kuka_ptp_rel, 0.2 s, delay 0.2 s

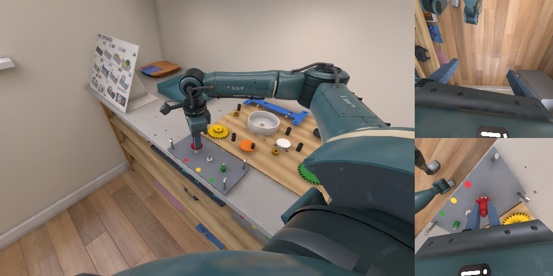R joints 85 55 -89 101 -93 87 -24, 465 -272 58, 0 0 -100, 94 -34 0, 17. L joints 110 77 -96 139 -77 95 -117, 289 269 150, 0 0 -100, 0 100 0, 110. Torso joints 343. Base. Head -36 42. Camera 97 -49 458, 60 -44 -67, -59 -81 0

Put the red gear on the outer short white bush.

R: PTP_REL {A1 -0.56, A2 -0.04, A3 -0.22, A4 -0.11, A5 -0.44, A6 -0.62, A7 -0.03}
R: GRIP(0.4)
